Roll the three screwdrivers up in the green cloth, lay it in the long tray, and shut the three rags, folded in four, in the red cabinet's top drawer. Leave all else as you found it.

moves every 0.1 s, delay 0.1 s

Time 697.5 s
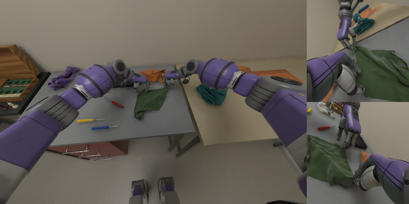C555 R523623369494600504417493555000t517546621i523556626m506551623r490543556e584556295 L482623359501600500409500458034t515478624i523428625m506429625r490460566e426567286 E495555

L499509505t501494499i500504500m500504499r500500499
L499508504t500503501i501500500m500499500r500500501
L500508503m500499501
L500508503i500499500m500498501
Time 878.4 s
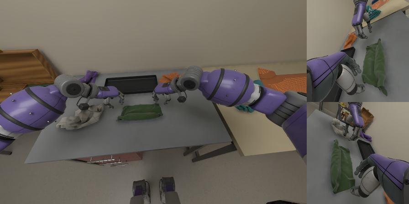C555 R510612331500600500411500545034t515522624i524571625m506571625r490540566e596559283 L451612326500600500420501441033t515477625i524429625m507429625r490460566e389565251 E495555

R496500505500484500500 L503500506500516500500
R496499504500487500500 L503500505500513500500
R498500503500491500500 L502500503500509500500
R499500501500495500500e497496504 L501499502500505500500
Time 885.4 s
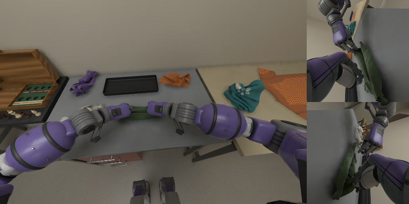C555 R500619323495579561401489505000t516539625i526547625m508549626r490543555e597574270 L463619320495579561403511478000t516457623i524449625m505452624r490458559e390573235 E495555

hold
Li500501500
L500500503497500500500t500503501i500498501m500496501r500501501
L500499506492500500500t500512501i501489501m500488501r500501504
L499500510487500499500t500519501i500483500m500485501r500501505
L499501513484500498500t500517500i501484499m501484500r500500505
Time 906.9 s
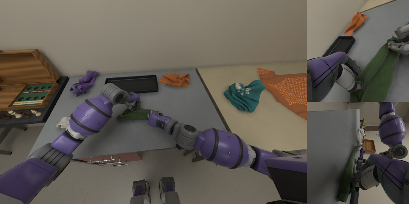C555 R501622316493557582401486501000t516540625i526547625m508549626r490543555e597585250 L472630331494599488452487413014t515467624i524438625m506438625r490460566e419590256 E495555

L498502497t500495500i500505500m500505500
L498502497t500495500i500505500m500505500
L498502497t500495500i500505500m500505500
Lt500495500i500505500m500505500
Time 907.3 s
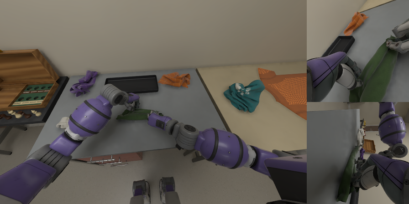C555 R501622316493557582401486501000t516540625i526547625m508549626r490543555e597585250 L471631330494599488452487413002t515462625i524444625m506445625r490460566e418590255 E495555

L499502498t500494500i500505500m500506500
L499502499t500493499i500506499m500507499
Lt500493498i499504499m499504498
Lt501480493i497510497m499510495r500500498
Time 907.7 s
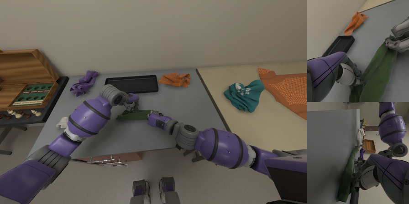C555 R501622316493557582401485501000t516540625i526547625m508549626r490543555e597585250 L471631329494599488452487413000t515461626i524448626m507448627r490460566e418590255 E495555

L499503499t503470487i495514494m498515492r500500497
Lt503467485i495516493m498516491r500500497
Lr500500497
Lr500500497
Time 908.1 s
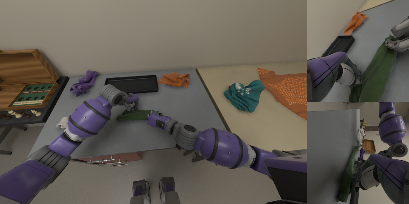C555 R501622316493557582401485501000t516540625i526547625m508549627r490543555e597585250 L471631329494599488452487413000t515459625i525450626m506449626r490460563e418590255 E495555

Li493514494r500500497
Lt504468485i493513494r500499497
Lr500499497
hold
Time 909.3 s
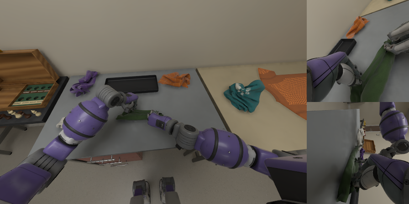C555 R501622316493557582401485501000t516540625i526547625m508550627r490543555e597585250 L471626328496600494451493413000t513459625i526454624m506449626r490457555e416590253 E495555

L499488489513500499500
L499489487514500499500
L499493486515500499500
L500497486516500500500
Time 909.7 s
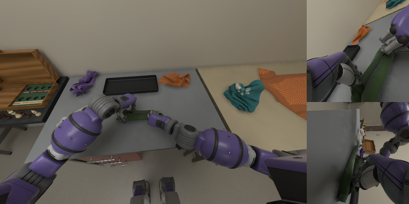C555 R501622316493557582401485501000t516540625i526547625m508550627r490543555e597585250 L470621324498599514452511413000t513459625i526454624m506449626r490457555e411591243 E495555

L500499486516500501500
L499500485516500501500
L499501485516500501500
L499502486516500502500
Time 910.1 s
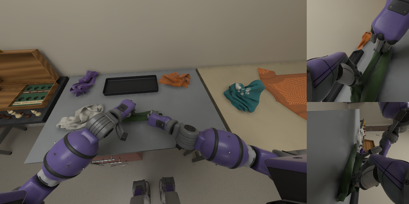C555 R501622316492557582401485501000t516540625i526547625m508550627r490543555e597585250 L470620318497593536451530418000t513459625i526454624m506449626r490457555e410593228 E495555

L499504486516500502500
L499506487516500502500
L499506490513500501500
L498505493509500501500
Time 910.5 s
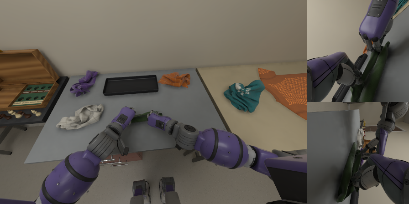C555 R500622315492558581401485501000t516540625i526548625m508550627r490543555e597585250 L470621314495582556451547427000t513459625i526453624m506449626r490457555e413594212 E495555

L498504496
Ri493489495 L498503499501500501500
L498502500
hold
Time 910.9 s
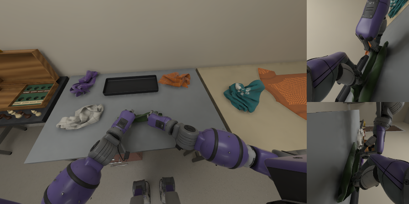C555 R500622315492558581401485501000t515541625i523549625m508550627r490543555e597585250 L470622312495579561450551430000t513459625i526453624m506449626r490457555e417595205 E495555

Ri497486494
hold
Rm497484491
Ri501485494
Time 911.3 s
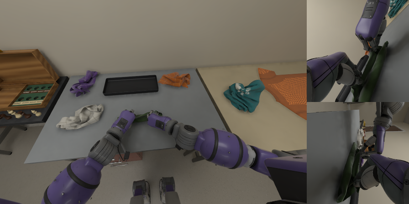C555 R500622315492558581401485501000t514540625i518550625m507550627r490543555e597585250 L470622312495579561450551430000t513459625i526453624m506449626r490457555e417595205 E495555

hold
hold
hold
hold
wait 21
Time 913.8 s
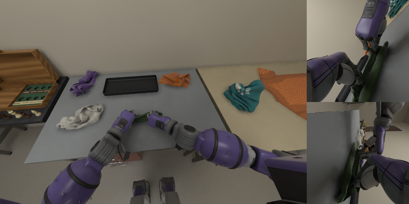C555 R500622315492558581401485501000t513540625i518550625m506550627r490543555e597585250 L470622312495579561450551430000t513459625i526453624m506449626r490457555e417595205 E495555

hold
R502501501
R502502499
R502503498
R502503498
R501503498
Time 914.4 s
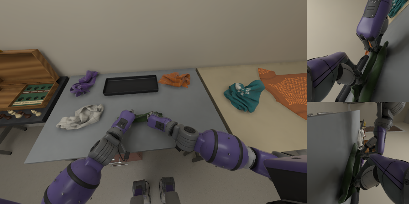C555 R500623314492558581401485501000t513540625i518550625m506550627r490543555e597585249 L470622312495579561450551430000t513459625i526453624m506449626r490457555e417595205 E495555

R501503499
hold
R502501500
hold
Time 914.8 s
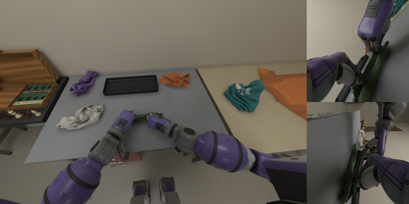C555 R500623313492557581401485501000t513540625i518550625m506550627r490543555e596586248 L470622312495579561450551430000t513459625i526453624m506449626r490457555e417595205 E495555

hold
R501500501
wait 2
Rt505523490i502487495m499488492r500500502 Lt505473489i495507497m499512493r500500501
Rt503508496i504497498m500500496r500499505 Lt503490495i497498499m500502496r500501505
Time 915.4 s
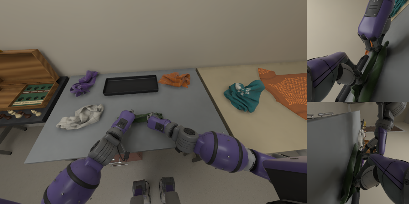C555 R500623313492557581401485501000t513540625i518550625m506550627r490543555e596586248 L470622312495579561450551430000t513459625i526453624m505449626r490457555e417595205 E495555

Rt501494499i504512501m500512499r500498508 L499501500500500500500t503506499i499488501m502491499r500503507
Rt500490500i502513500m499513499r500499505 Lt503511500i499490500m504490500r500501506
R500500500t500488501i502513500m499511500r500499505 Lt502513500i499487500m502490500r500501505
Rt500494501i501505500m499504500 Lt500507500i499493500m501496500r500501504
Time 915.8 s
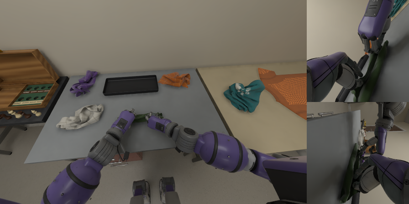C555 R501624313493557582401486501013t515533624i523561626m507562626r490541563e597586248 L470622312495579561450551430009t515465624i524442625m506440625r490459563e417594205 E495555

Rt500499500i500501500r500499503 Lt500502500i500497500m500499500r500501503
Rm500499500 Li500501500
hold
hold
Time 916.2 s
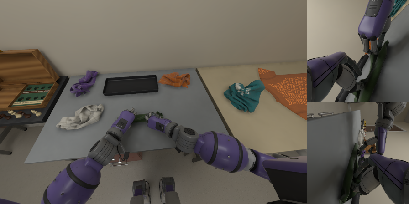C555 R501624313493557582401486502019t515530624i524564626m506564625r490540566e597586248 L470622312495579561450551430017t515469624i524437625m506437625r490460566e417594205 E495555

hold
R500499499 L500501497
R500498499 L500502494
R500497498 L500502490
R500497498 L499503488
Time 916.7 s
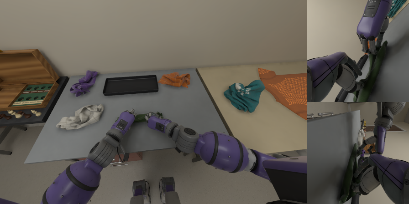C555 R501623313493557582401486501018t515530624i524564626m506563625r490540566e597586248 L470623311495579561450551430016t515469624i523438625m506437625r490460566e417594204 E495555

R500496497 L499503487
R501495496 L500503486
R501494495 L500502486
R501494494 L499502486
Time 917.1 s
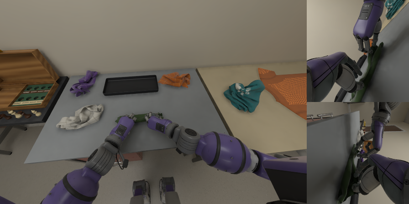C555 R501621312493557582401486501018t515530624i524564626m506563625r490540566e597585248 L470624305495579561450551430016t515469624i523438625m506437625r490460566e418593198 E495555

R501493494 L499502486
R502493495 L500501487
R503492497495500499500 L499499490
R504492499490500499500 L498497493
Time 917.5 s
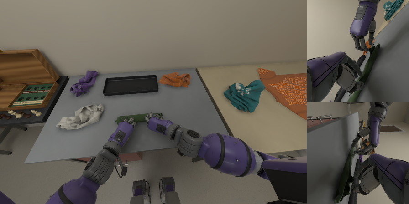C555 R501618309493558581401486502018t515530624i524564626m506563625r490540566e599584247 L469625299495579561450551430016t515469624i523438625m506437625r490460566e419590191 E495555

R506491500487500499500 L497493494
R508491500485500499500 L497489494
R507492500487500499500 L497488496
R505494500491500499500 L497490498
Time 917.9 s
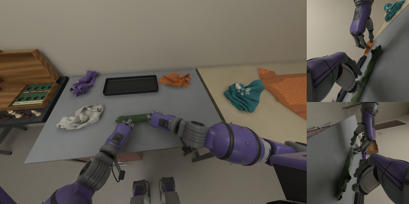C555 R504615309494572569401488504018t515530624i524564626m506563625r490540566e602578255 L468621297495579561450551430016t515469624i523438625m506437625r490460566e418588188 E495555

R503497500495500499500
R501499500
L500500500
hold
Rt500497500i500502500m500503500 Lt500503500i500497500m500497500
R501498501497504502500t500492500i500508500m500508500 L498497501498499499500t500508500i500491500m500492500
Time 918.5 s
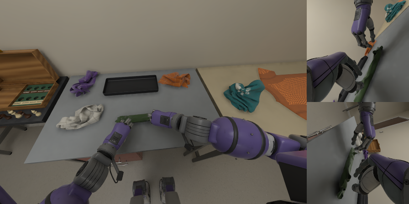C555 R505614308495577564401489505018t515530624i524564626m506563625r490540566e604575258 L468619296495579561450551430016t515469624i523438625m506437625r490460566e416587188 E495555

R501495502494507504500t500487500i500513500m500513500 L496494502496497498500t500513500i500486500m500487500
R502493504491511505500t500486500i500514500m500514500e497501503 L494491503494495497500t500515500i500485500m500485500
R502492505489513506500e496502504 L494490504493495497500m500490500
R502493505489514506500e495504503 L493490505492495497500
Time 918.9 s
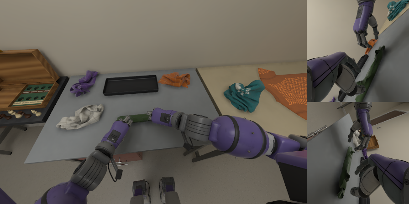C555 R506613309497581558402485515043t515518625i524576626m506576625r490540566e603575259 L466617297495582557454549426042t515482624i523424625m506424625r490460566e414587190 E495555

R503494505489514506500 L493491505492494496500
R503494506488515506500i500501500 L493491505492494496500e492502516
R503495505488515506500 L493492505492495496500
R503496506489514506500 L492494506492495496500
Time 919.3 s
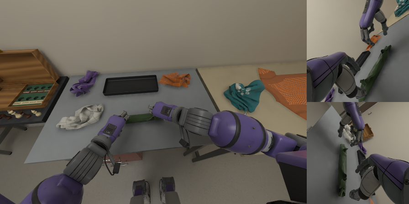C555 R507610311500590544410481538052t515513624i524580626m506581625r490540566e601577260 L463613299495588547463542417052t515487624i523419625m506419625r490460566e411588197 E495555

R503498506489514507500 L492497507492494496500
R503498506490515507500 L492498507493493497500
R504499505492516506500 L493498506494494497500
R504500505495518505500 L493499506495493497500
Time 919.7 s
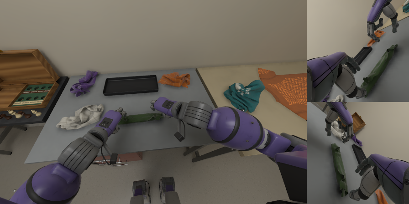C555 R508609313498596529422481559053t515513624i524581626m506581625r490540566e599579260 L460612301497593536473534410052t515487624i523419625m506419625r490460566e409590203 E495555

R503502505497519504500 L492499506496493497500
R503503505499519504500 L492500507496493497500
R503503505499518505500 L492501508496493497500
R503504505498519505500 L492502508497493497500
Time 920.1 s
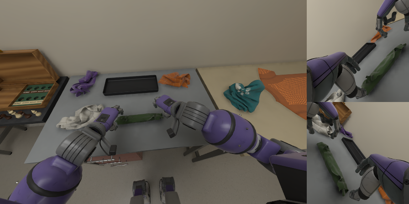C555 R510610315498597524443479579053t515513624i524581626m506581625r490540566e594585257 L457612303498596529483529406052t515487624i523419625m506419625r490460566e411592207 E495555

R503506505498519504500 L492502509497493498500
R503507505499519504500 L492503509496492498500
R503507505499518504500e484512494 L493503509496493497500
R502506505499515503500 L494504507497494498500
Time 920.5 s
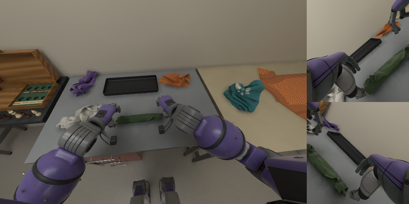C555 R511612317497598522468479592053t515513624i524581626m506581625r490540566e587591252 L453613307499597524495524403052t515487624i523419625m506419625r490460566e414594211 E495555

R501505504499510502500 L495503506498496499500
R501502502499505501500 L497502503
hold
hold
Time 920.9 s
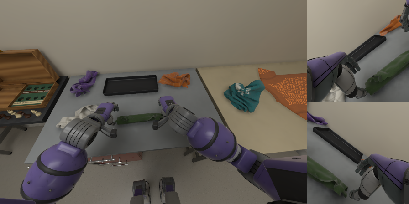C555 R512614318497598520484479597053t515513624i524581626m506581625r490540566e582594251 L451614309500598520501520402052t515487624i523419625m506419625r490460566e416596213 E495555

R500500500501500500500
hold
R500500500500500500500
hold
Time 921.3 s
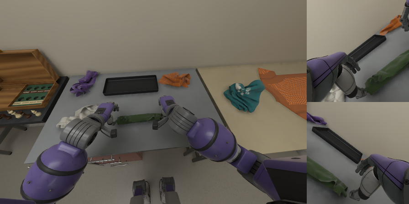C555 R512614318497598521485479597053t515513624i524581626m506581625r490540566e582594251 L451614309500598521501521402052t515487624i523419625m506419625r490460566e416596213 E495555

R499501500 L501501500
R496506498497500500500 L503506501497499500500
R493512497494501499500 L505512502494498500500
R490517498491501499500 L506517504492498500500
R490520498490501498500 L506520504490498499500
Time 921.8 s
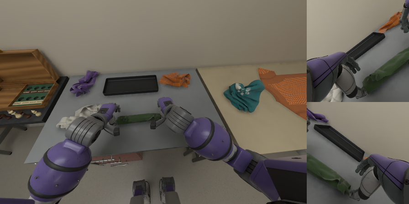C555 R510618317498599515485485598053t515513624i524581626m506581625r490540566e580595252 L453618310499599515503515401052t515487624i523419625m506419625r490460566e417597215 E495555

R494519499493501499500 L504519502492498499500
R497518499496501500500 L502518501496499500500
R499517499498500500500 L501516500
R499515499 L501515499499500500500
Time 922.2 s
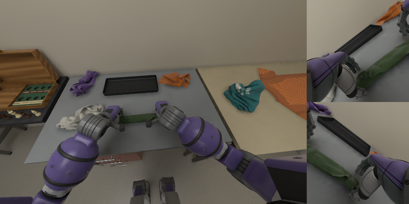C555 R508626316499600505487494599053t515513624i524581626m506581625r490540566e575597252 L454626310500600506505506400052t515487624i523419625m506419625r490460566e421599219 E495555

R500511500 L500512500
R500507500 L500507501
hold
R500501500
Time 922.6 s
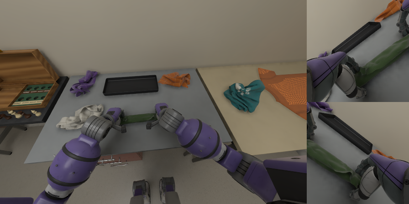C555 R508630316499600505486495599053t515513624i524581626m506581625r490540566e575597251 L454630310500600505505505400052t515487624i523419625m506419625r490460566e422599218 E495555

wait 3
R500499500t500505500i500496500m500495500 Lt500494500i500504500m500505500
R500497499i500495500 Lt500493500i500505500
R500496498t500505500i500495500m500495500 Li500505500m500505500
R500497498t500504500i500495500m500495500 Lt500496500i500505500m500505500
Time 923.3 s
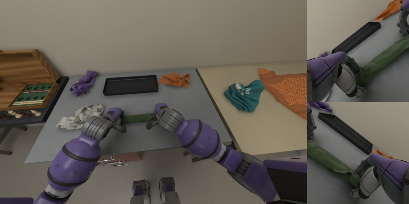C555 R508629316499600505486495599046t515516624i524578626m506577625r490540566e575597251 L454630310500600505505505400045t515483624i523423625m506423625r490460566e422599218 E495555

R501498498t500504500i500494500m500495500 L500501500t500496500i500505500m500505500
R501497499t500504500i500494500m500495500 Li500505500m500505500
R500498499t500504500i500494500m500495500 Lt500496500i500505500m500505500
Rt500504500i500494500m500495500 Lt500496500i500505500m500505500
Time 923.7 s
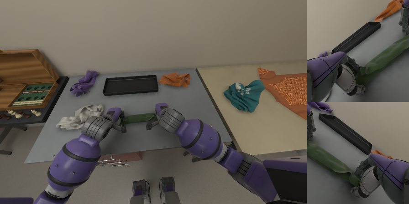C555 R508628315499600505486495599035t515521625i524571626m506571625r490540566e576597250 L454630310500600505505505400034t515478624i523429625m506429625r490460566e422599218 E495555

Rt500505500i500494500m500495500 Lt500496500i500505500m500505500
Rt500505500i500494500m500495500 Lt500495500i500505500m500505500
Rt500505500i500494500m500495500 Lt500495500i500505500m500505500
Rt500505500i500494500m500495500 Lt500495500i500505500m500505500
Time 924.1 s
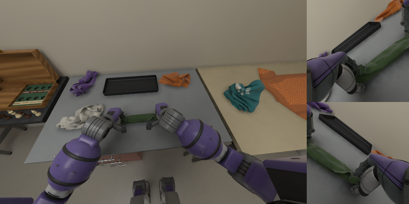C555 R508628315499600505486495599023t515526625i524563626m506565625r490540566e576597250 L454630310500600505505505400023t515473625i524435625m506435626r490460566e422599218 E495555

Rt500505500i500493500m500495500 Lt500495500i500505500m500506500
Rt500505500i500493500m500495500 Lt500495500i500505500m500506500
Rt500505500i500493500m500495500 Lt500495500i500506500m500506500
Rt500505500i500493499m500495500 Lt500495500i500506500m500506500
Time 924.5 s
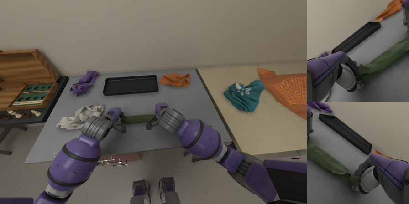C555 R508628315499600505486495599010t515532625i524556626m506558626r490540566e576597250 L454630310500600505505505400011t515467625i524440626m506442626r490460566e422599218 E495555

Rt500506500i500493498m500495500 Lt500495500i500506500m500506500
Rt500506500m500494500 Lt500494499i500507499m500506499
Rt500506500m500494500 Lt500493500i500507499m500507499
Rt500508499m500494499 Lt500496499m500503499
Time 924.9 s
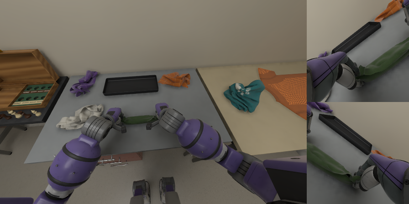C555 R508628315499600505486495599000t515537625i525549625m506552626r490540566e576597250 L454630310500600505505505400002t515464625i524446626m507448627r490460566e422599218 E495555

Rt500508498i498497499m500497498 Lt501486495i498507497m499508496r500500499
Rt501517494i497493497m499493495r500500498 Lt502476491i496512495m498513493r500500497
Rt502525490i495488495m499489493r500500497 Lt503470488i495514494m498515492
Rt503528488i495487494m499487493r500500497 Lr500500497
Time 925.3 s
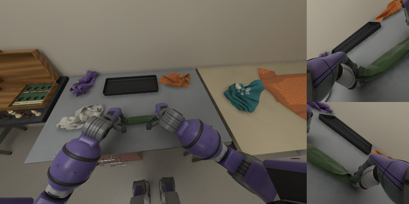C555 R508628315499600505486495599000t515539626i525550626m506551626r490540566e575597250 L454630310500600505505505400000t515464625i525449626m507449627r490460565e422599218 E495555

Rr500500497 Lr500500497
Ri496486494r500500497 Lr500500497
Rr500500497 Lr500500497
Rt504526489r500500497 Lr500499497
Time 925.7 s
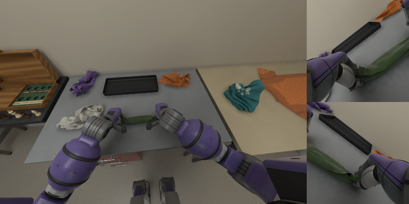C555 R508628315499600505486495599000t514540625i523551626m503549625r490540562e575597250 L454630310500600505505505400000t515463625i524448626m505450626r490460561e422599218 E495555

Rr500501497 Lr500499497
R500499500r500501497 L500499500
R500496500501500500500 L500495500501500500500r500499498
R500491501r500501498e502498504 L499491500502500500500
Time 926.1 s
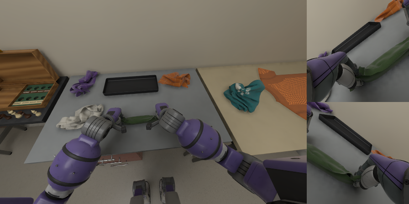C555 R508628315499600505486495599000t514540625i524551626m503549625r490541558e575597250 L454630310500600505505505400000t515463625i524448626m505450626r490459557e422599218 E495555

R500488501502500500500e502497505 L499487501502500500500r500499499
R500486502503500500500r500502499 L500485502503500500500r500498499
R500486502503500500500 L500484503503500500500
R500486503503500501500 L500485504503500500500
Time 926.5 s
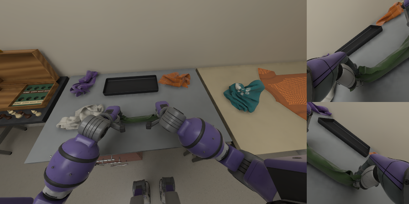C555 R508623316499600508486492599000t514540625i524551626m503549625r490542556e576597252 L454625311500600508505508400000t515463625i524448626m505450626r490457556e421599218 E495555

R499487504503500501500 L499485505503500500500
R499488506503500500500 L499487506503500501500
R498488507503500500500 L498488508503500501500
R498488509503500500500 L498488509503500500500
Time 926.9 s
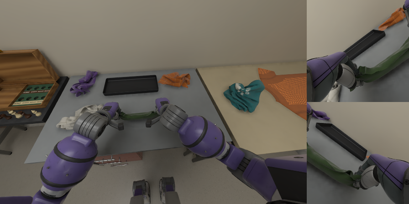C555 R507618318498599513486487598000t514540625i524551626m503549625r490543556e575597253 L454619313499599513505513401000t515463625i524448626m505450626r490456555e421599220 E495555

R497489511503500501500 L497488511503500500500
R497489512503500501500 L496488512503500500500
R496489513503500500500 L496489514503500500500
R496491513503500500500 L496491514503500500500
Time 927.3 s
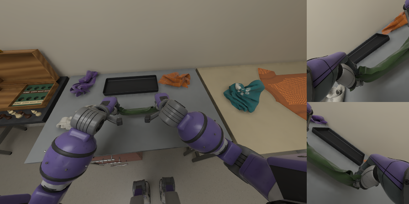C555 R506613322497598517486483598000t514540625i524551626m503549625r490543556e574596257 L453614318499598517505517402000t515463625i524448626m505450626r490456555e421599224 E495555

R497493511 L497493512
R498495508502500501500 L498495508502500500500
R498497505 L498497504
R499499502 L499499501
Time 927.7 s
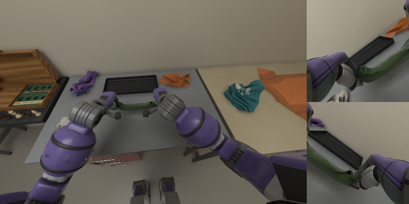C555 R505610327497598520486480597000t514540625i524551626m503549625r490543556e572596260 L451611323499598520505520402000t515463625i524448626m505450626r490456555e421599228 E495555

R500500500
hold
hold
R497499506 L497500506
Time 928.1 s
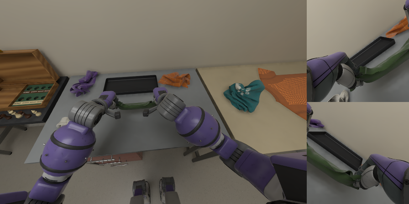C555 R505610328497598521487479597000t514540625i524551626m503549625r490543556e572596260 L451610323499598521505521402000t515463625i524448626m505450626r490456555e420599228 E495555

R494499513501500500500e494498511 L494499514501500500500
R491499521502500500500e491497514 L491498521502500500500
R490499524503500500500e489497514 L489498524503500500500
R489498526503500501500e488496514 L488497526503500500500
